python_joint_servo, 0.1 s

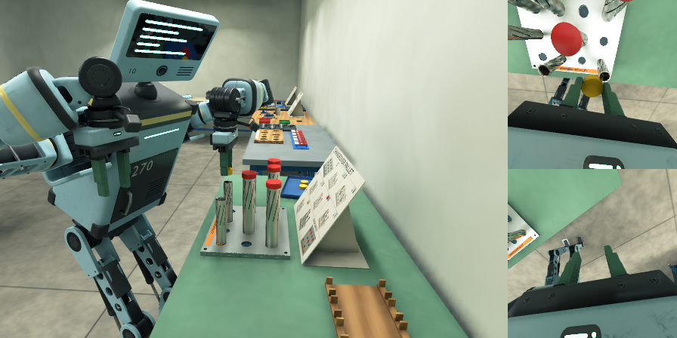R joints 137 79 -78 122 -67 115 -131, 344 -387 317, 1 0 -100, -1 -100 0, 44. L joints 134 14 -90 105 110 -90 103, 390 -1 250, 0 2 -100, 21 -98 -2, 36. Torso joints 427. Base. Camera 836 -837 542, -37 88 -29, 92 40 2
right.servo_j([2.382, 1.377, -1.362, 2.125, -1.176, 2.010, -2.290])
right.gripper.move(0.044)
left.servo_j([2.343, 0.244, -1.579, 1.839, 1.916, -1.574, 1.803])
left.gripper.move(0.036)
torso.move(0.427)
base.move(0.000, 0.000, 0.000)

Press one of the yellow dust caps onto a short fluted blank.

right.servo_j([2.385, 1.374, -1.359, 2.124, -1.173, 2.011, -2.287])
left.servo_j([2.346, 0.165, -1.591, 1.746, 1.911, -1.559, 1.776])
left.gripper.move(0.026)
